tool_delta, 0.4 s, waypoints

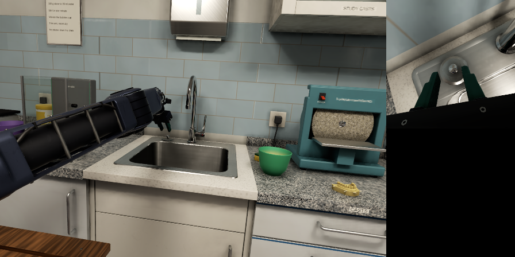R -135 261 1312, 25 80 55, 91 0 -40, 38. Camera 499, 1 19 98, 100 -6 0

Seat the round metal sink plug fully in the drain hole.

R498502516500500500500
